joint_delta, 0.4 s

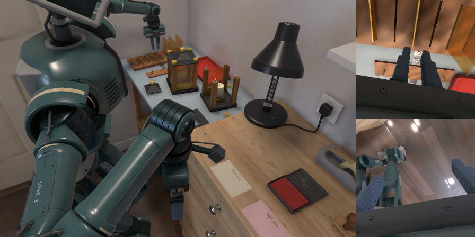R joints 111 92 -86 135 -73 108 -134, 269 -349 1075, 0 -1 -100, 0 -100 1, 110. L joints 69 93 -91 61 102 -71 71, 285 717 883, 1 1 -100, 97 26 2, 18. Torso joints 409. Base. Camera 235 -692 1597, 9 74 -67, 99 -13 0

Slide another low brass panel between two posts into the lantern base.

R500499500500500500500500 L484487485448533517493500 B500500500
